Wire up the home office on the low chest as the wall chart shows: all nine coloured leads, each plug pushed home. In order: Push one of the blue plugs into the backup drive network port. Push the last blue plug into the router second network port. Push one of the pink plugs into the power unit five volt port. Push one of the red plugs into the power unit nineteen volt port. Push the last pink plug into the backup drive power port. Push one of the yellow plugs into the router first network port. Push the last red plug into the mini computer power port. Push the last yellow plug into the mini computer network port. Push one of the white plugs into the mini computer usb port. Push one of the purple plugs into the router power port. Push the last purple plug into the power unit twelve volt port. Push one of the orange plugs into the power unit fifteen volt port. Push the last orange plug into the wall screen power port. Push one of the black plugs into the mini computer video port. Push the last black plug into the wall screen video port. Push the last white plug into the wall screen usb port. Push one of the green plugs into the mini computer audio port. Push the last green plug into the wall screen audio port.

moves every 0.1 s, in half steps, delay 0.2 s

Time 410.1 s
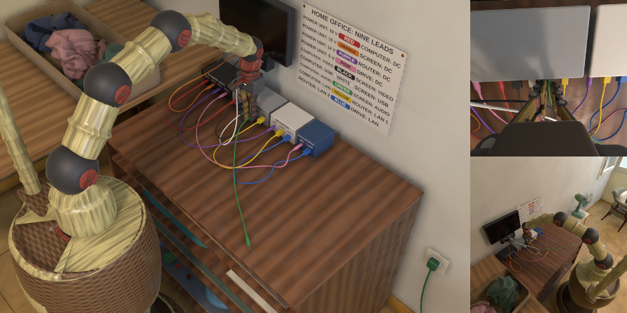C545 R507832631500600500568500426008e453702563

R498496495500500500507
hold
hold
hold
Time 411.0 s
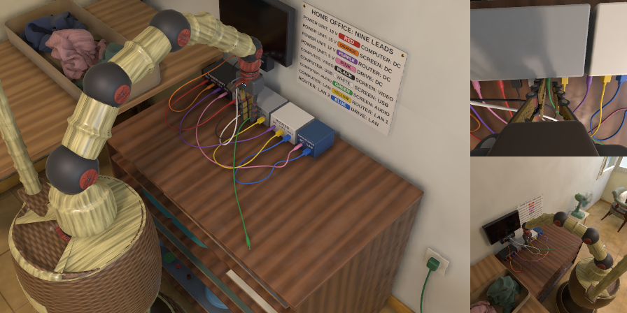C545 R506832631500600500568500426015e453702563

R498442480502508501500
R495444459500516500500
R496460436501530498500
R496480416501540498500
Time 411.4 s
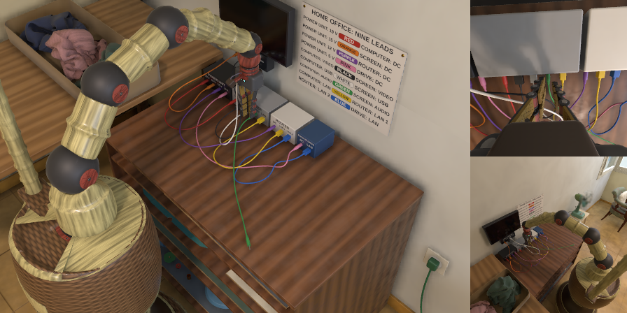C545 R506825628500600500565500424016e451695559

R497494399500548500500
R498496391500552500500
R496498386501556498500
R497498384499556497500
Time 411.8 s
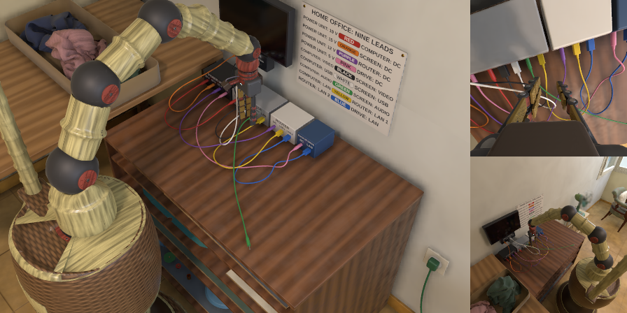C545 R505821608501600501536500407044e449685548

R497496384499556497500
R498498386498554499500
R498498386498554499500
R496498386498556499500
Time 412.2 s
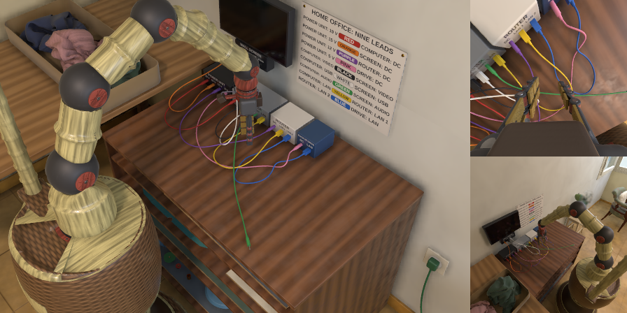C545 R504821585503600501497501400044e447677536

R496498386497556497500
R496498386497556497500
R496498386496554498500
R496498386496554498500
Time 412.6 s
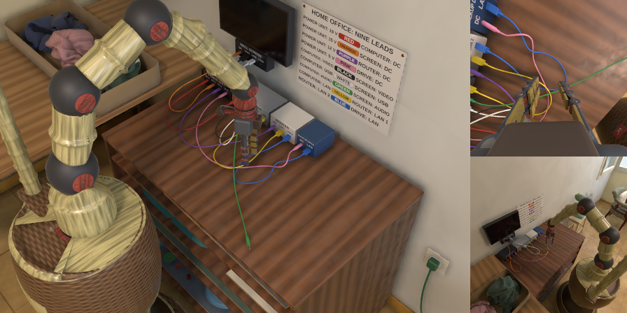C545 R504822562505600499458501409044e446672524

R498498386496554498500
R496498386496556498500
R496496386496556498500
R496498386496556498500
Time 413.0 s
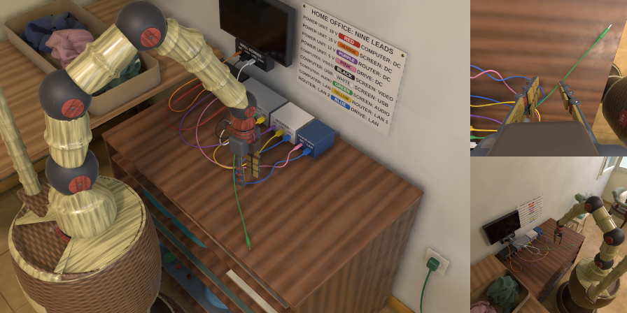C545 R503822539504600496427500432044e444669514

R498502386496554498500
R496508390496550498500
R497522403496538500500
R496536420496526500500
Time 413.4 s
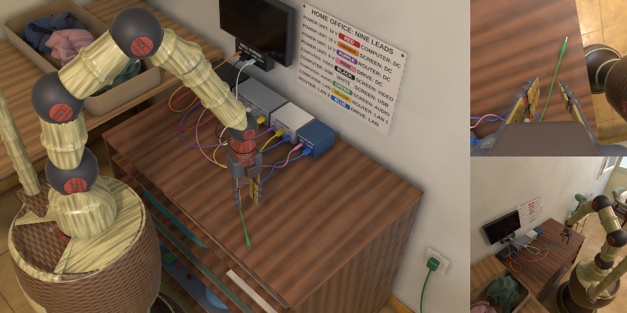C545 R502823516503600494407500464044e444667503

R498538447
R498530469498504499500
R499514487
R498504495
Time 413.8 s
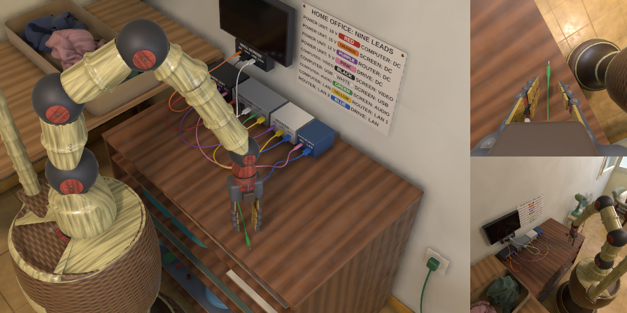C545 R502830504501600493403500476044e449671499

hold
hold
hold
hold
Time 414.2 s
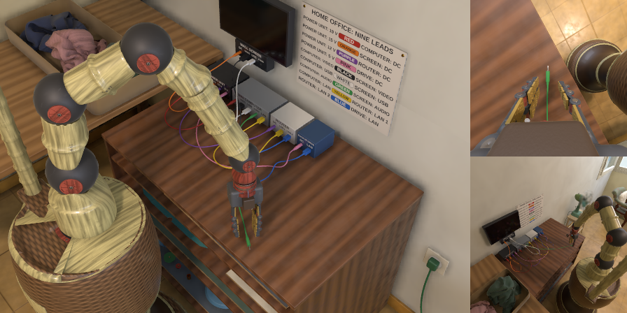C545 R502831503502600492403500476044e450671499

hold
R497498503
hold
hold
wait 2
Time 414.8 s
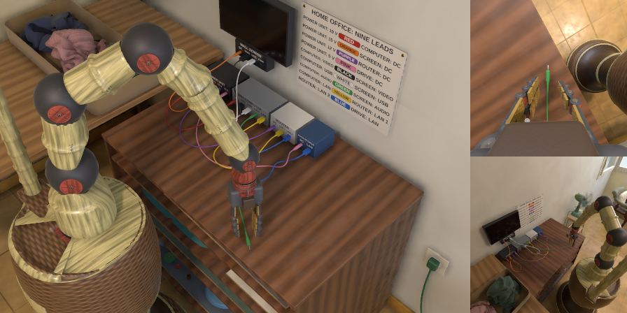C545 R502831503502600492403500476044e450672499

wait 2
R500500500500504500476
R500504500498508499500
R503508499499510497500
R500510500501508498500
R498514499
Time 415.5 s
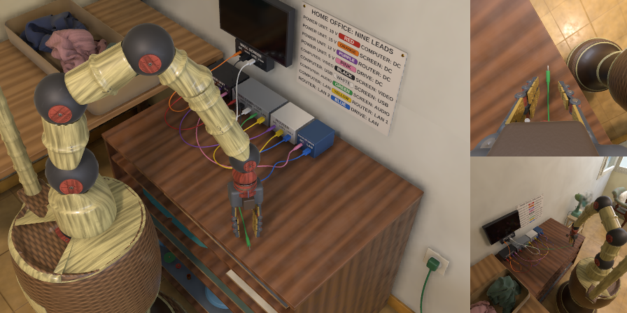C545 R503833503502600492402500480044e451673499

R498518499500502500500
R498518499
R497516501
R497508501
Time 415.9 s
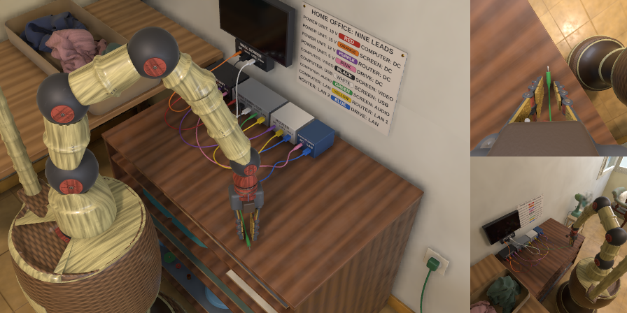C545 R503837503501600492402500482020e453675500

hold
R498500499500500500488
hold
hold
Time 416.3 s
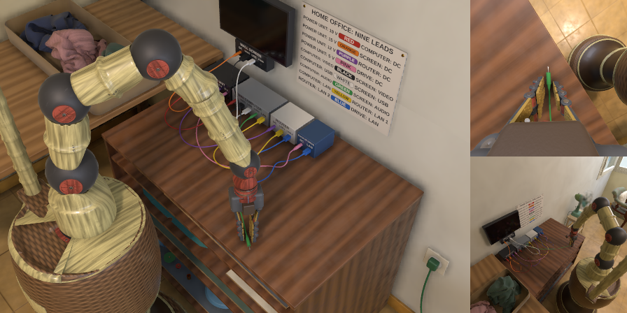C545 R503838503502600492402500482020e454676500

hold
R496500500
hold
hold
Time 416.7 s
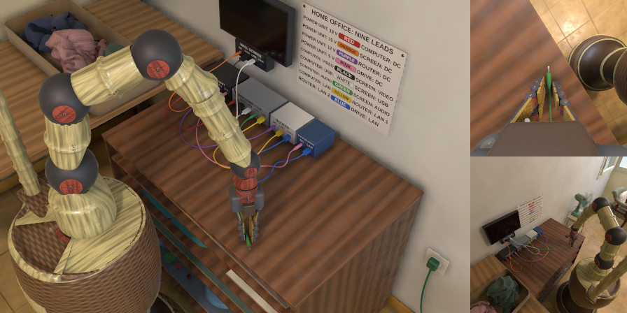C545 R503838503502600492402500482010e454676500

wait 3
R496480500
R495460507500498500495
R498436525498490499495
R495426543498480499495
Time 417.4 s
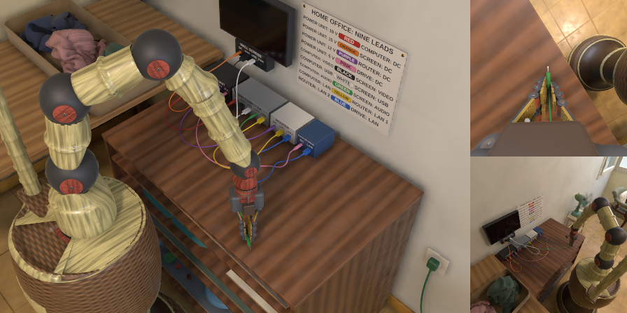C545 R503835504502600492402500482009e452674500

R494418562498472499500
R494416578500468500500
R491426589499462502500
R491442598499458502500
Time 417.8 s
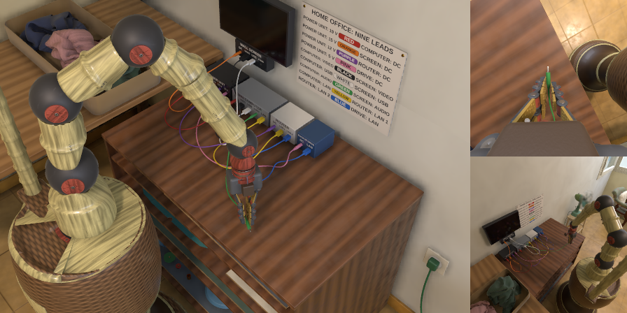C545 R502821513504599491405501468009e441665503

R492460607499454502500
R492474612501452503500
R491484615502450501500
R491488615502450501500
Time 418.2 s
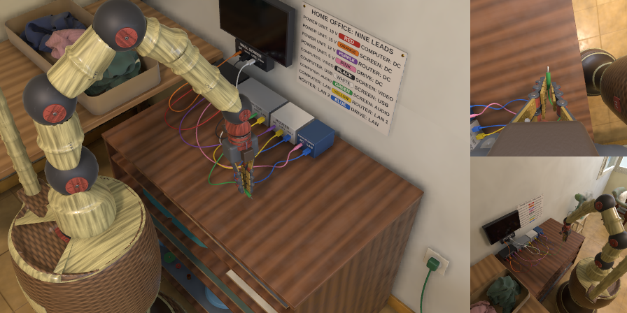C545 R501811534506599491419500441008e435662511

R491488615502450501500
R491486615504450502500
R491488615504450502500
R491488615502450501500
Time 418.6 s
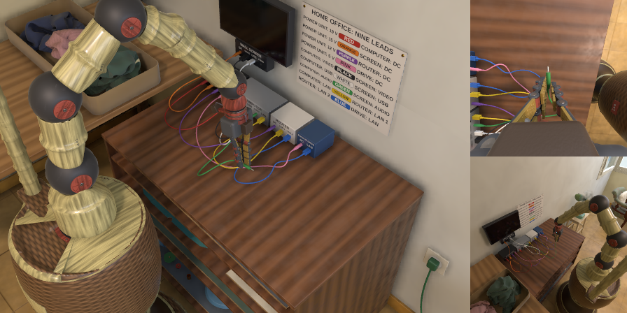C545 R499808557509599493444499417008e435664520

R493488616502450501500
R493488616502450501500
R491488615502450501500
R491486615502450501500
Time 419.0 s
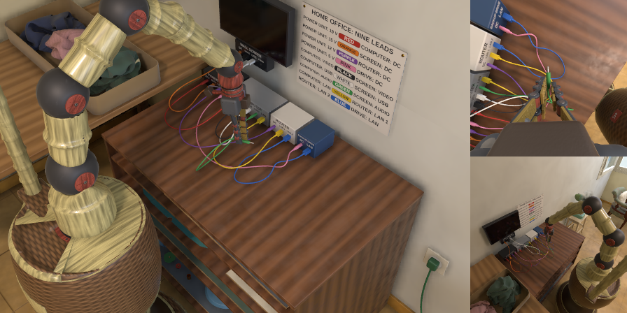C545 R497806584510599497480499402008e435667531

R492488614502450501500
R493488614502450501500
R492488614502450501500
R492486614502452501500
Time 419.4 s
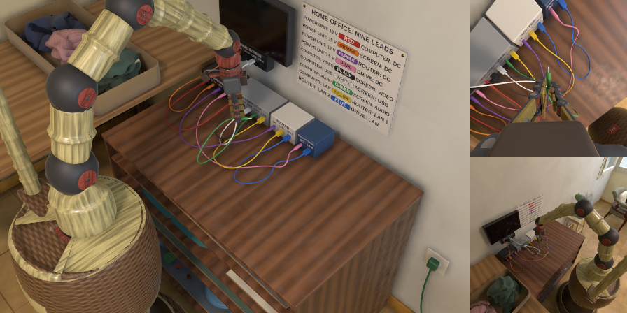C545 R495804608510599500515498401008e436672542

R492486612502452501500
R494486612504452502500
R495488611504452502500
R499490606503456499500
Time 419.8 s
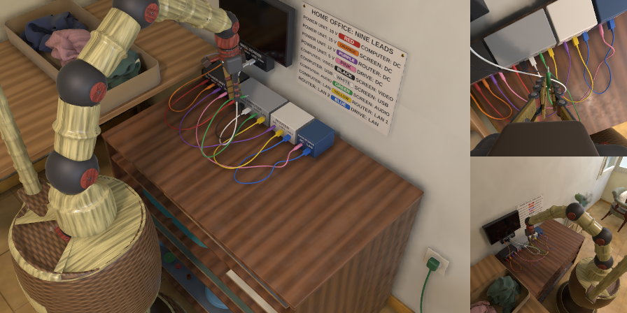C545 R494802631509600503547499412008e437679553

R518496592503468499500
R537500578503482499500
R549504559502492501500
R549504544
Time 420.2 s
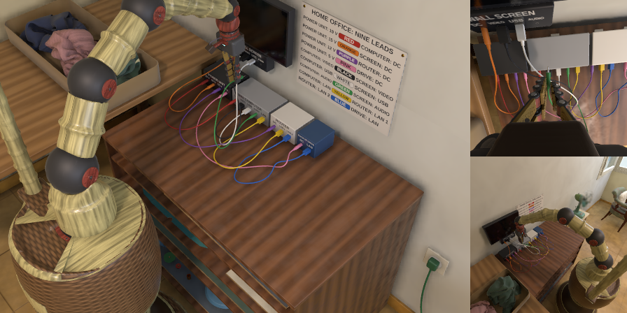C545 R495801650508600505566499425008e441690565

R536502528
R522498516
R510494508
R506494502
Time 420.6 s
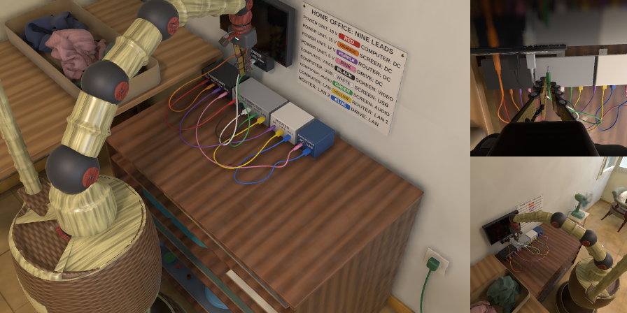C545 R504803659507600506568499427008e446699570

hold
R503498499
hold
hold
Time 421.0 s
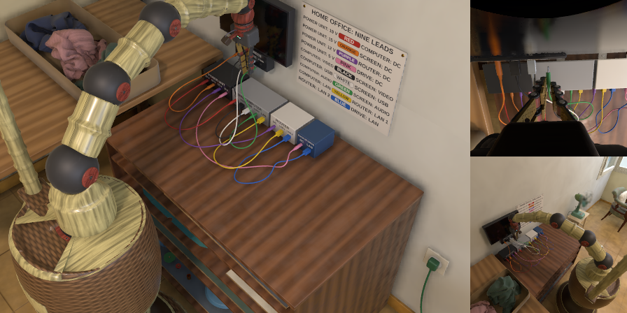C545 R505803660507600506568499426008e446700570

hold
hold
hold
R500494496
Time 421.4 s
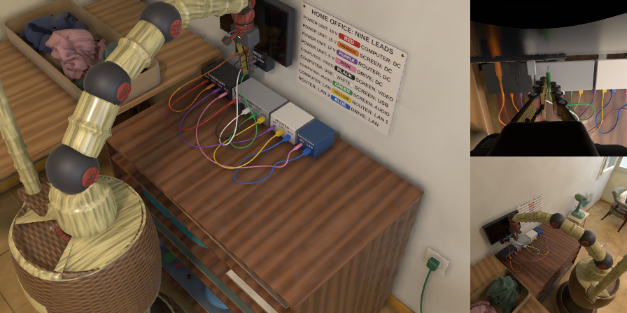C545 R505803660508600506568499426008e446701570

R500494494
hold
hold
hold
hold
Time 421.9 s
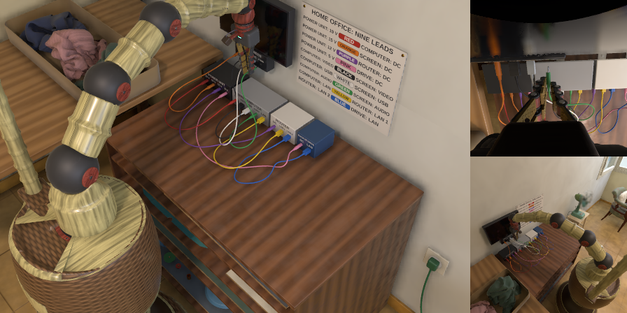C545 R506802659507600506568499426008e446700570

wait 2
R501496498
R504496502
R505496504502500501500
R506496507
R507496505
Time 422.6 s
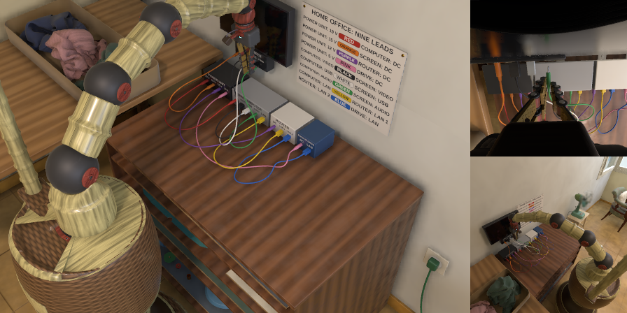C545 R506802660507600506568500426008e447701571

R507496505
R507496503
R508494506
R509494504
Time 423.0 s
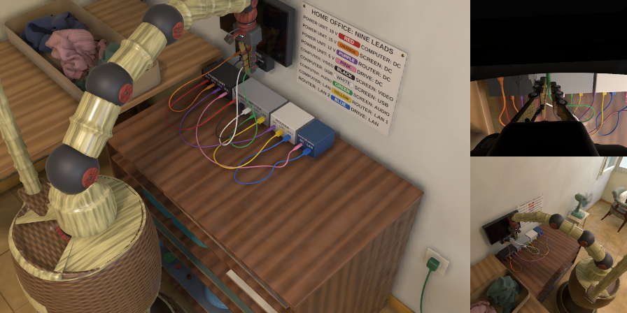C545 R508802662507600507568500426008e448703572

R508496506503500499500
R508496506
R510494506
R510494506
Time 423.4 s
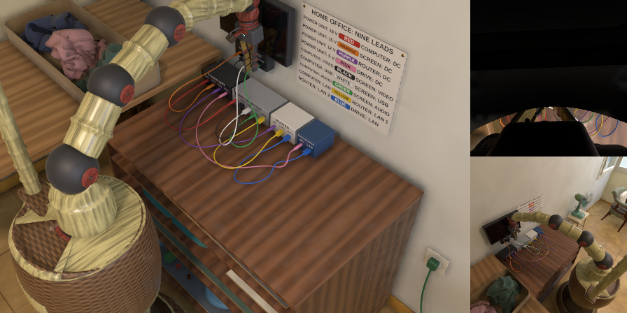C545 R509802663507600507568500426008e449706572

R512494507503500497500
R511494509
hold
hold
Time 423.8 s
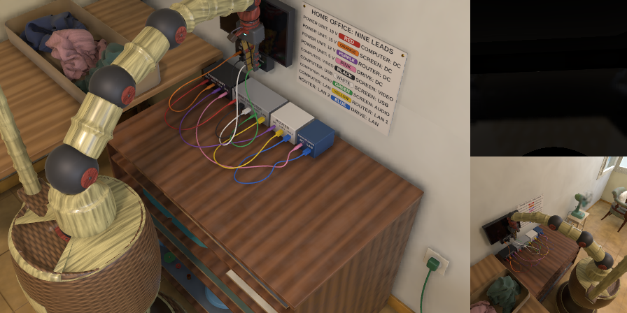C545 R510802664507599507568500426008e450708573

R506494502
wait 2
R503494499501500498500
R501496498
R499496497500500500500
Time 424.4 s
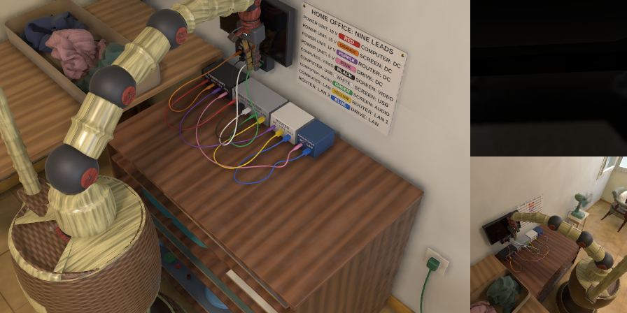C545 R510802664507599507568500426008e450708574

R498496495
hold
R498496495500500500510
R500496496500500500507
